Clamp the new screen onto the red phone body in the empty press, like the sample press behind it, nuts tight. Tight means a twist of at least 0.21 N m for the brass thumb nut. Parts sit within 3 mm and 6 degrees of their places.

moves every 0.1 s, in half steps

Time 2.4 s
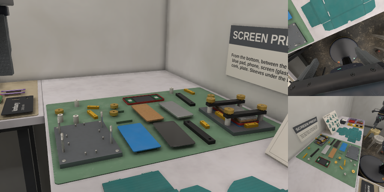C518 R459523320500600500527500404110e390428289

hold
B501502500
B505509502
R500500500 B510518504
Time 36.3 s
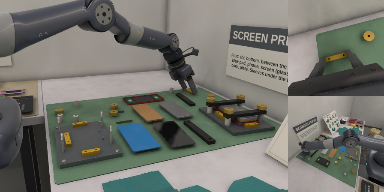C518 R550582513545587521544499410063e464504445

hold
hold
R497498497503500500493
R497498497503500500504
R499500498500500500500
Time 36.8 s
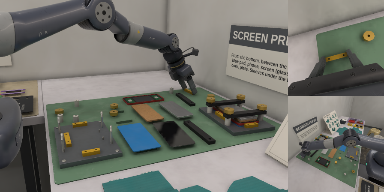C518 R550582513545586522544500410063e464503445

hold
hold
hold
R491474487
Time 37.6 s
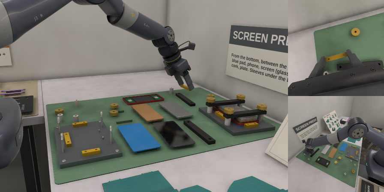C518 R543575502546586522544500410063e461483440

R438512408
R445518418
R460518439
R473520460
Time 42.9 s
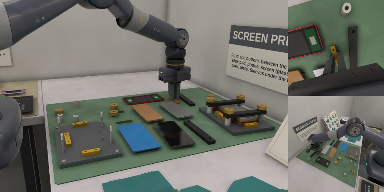C518 R529583482500600500590500544011e467489436

R485452476
R467450450500502500500
R448464426
R437470409
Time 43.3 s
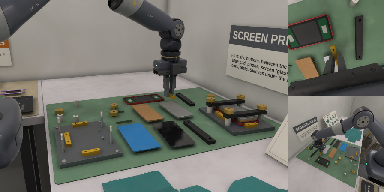C518 R522574472501600500590499543011e462472429

R429474400498502501500
R426476397498504501500
R427478399
R427478399498502501500
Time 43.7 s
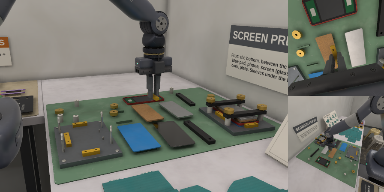C518 R506569451501600500591499541011e453453417

R427478399
R427478399498502501500
R428478396
R428482396500504500500
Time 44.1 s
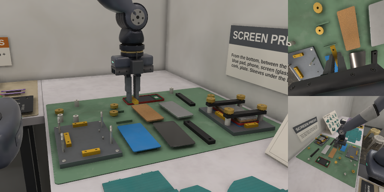C518 R490564428501600500592499540011e441441404

R430488402
R438498414498502501500
R447508427
R463528445
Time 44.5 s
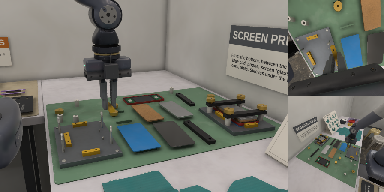C518 R476564409501600500592499538011e432434394

R473546460
R487556479
R495556494
R500532500
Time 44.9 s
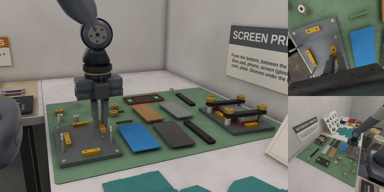C518 R472575404500600500592500538011e440439395

R500510500
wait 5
R500500500
hold
hold
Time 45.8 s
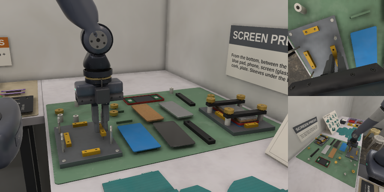C518 R473576404500600500592500538011e442439396

R500498500
hold
R500500500
R498506501
R498510501
R497514500
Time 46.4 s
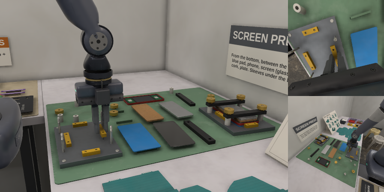C518 R473578405500600500592500538011e443440396

R499514498
R500512500
R501506502
hold
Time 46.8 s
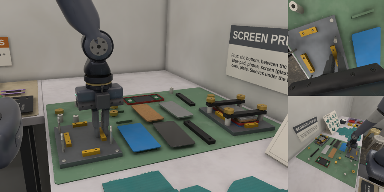C518 R473580405500600500593500538011e445442397

hold
R502500499500500500510
R502500499500500500506
hold
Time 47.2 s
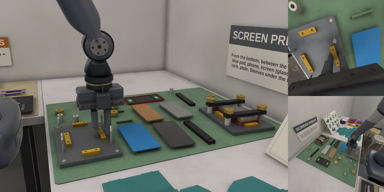C518 R473580405500600500593500538017e446442397

hold
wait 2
R502470499
R507442496
R521432490
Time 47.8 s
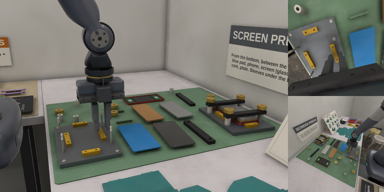C518 R474574405500600500592500538017e440438395

R539434484500502500540
R575452474501502502540
R600478466501502502540
R599512464500502500540
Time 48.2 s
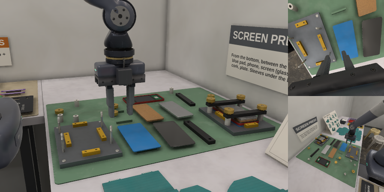C518 R489564399500600501593500537040e439437390

R577538473499502498540
R546550483499500498533
R522554492
R506534498
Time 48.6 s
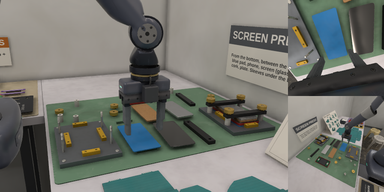C518 R501574395500600500593500537076e453446390

hold
hold
hold
hold
hold
